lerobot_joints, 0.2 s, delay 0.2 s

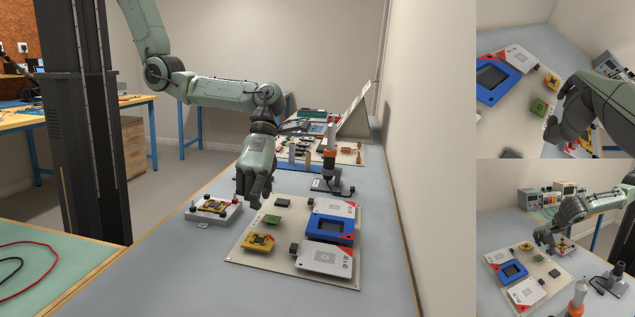R joints 6 15 71 -37 -83 86, 582 -177 45, 0 0 -100, 2 -100 0, 27, tips 22 24 129, 22 88 131, 8 52 89, -13 48 80. Torso joints 803. Base. Camera 797 -861 381, -35 89 -30, 93 37 0
{"j1.pos": 6.4, "j2.pos": 15.5, "j3.pos": 71.3, "j4.pos": -37.1, "j5.pos": -82.9, "j6.pos": 86.0, "grip.pos": 24, "thumb_x.pos": 21.8, "thumb_y.pos": 23.6, "thumb_z.pos": 128.5, "index_x.pos": 21.9, "index_y.pos": 88.2, "index_z.pos": 130.9, "middle_x.pos": 7.8, "middle_y.pos": 52.2, "middle_z.pos": 89.4, "ring_x.pos": -13.1, "ring_y.pos": 48.3, "ring_z.pos": 79.7, "t1.pos": 803.2, "forward.pos": 0.0, "left.pos": 0.0, "turn_left.pos": 0.0}

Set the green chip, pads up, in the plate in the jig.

{"j1.pos": 6.0, "j2.pos": 20.4, "j3.pos": 61.2, "j4.pos": -37.6, "j5.pos": -79.2, "j6.pos": 89.4, "grip.pos": 24, "thumb_x.pos": 22.3, "thumb_y.pos": 23.5, "thumb_z.pos": 128.5, "index_x.pos": 21.8, "index_y.pos": 88.2, "index_z.pos": 130.8, "middle_x.pos": 7.8, "middle_y.pos": 52.2, "middle_z.pos": 89.7, "ring_x.pos": -13.0, "ring_y.pos": 48.1, "ring_z.pos": 79.2, "t1.pos": 803.2, "forward.pos": 0.0, "left.pos": 0.0, "turn_left.pos": 0.0}
